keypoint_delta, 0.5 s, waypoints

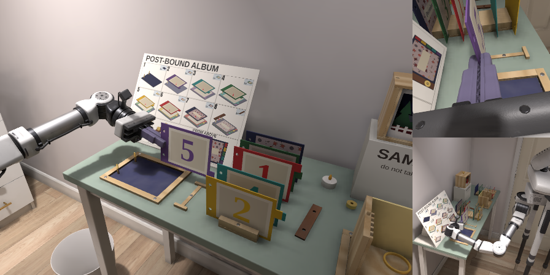R -116 366 640, 83 27 -49, -48 -11 -87, 1. Base. Camera 468, 0 48 88, 100 -1 0

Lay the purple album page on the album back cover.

R448509527475517468486500482 B500501500
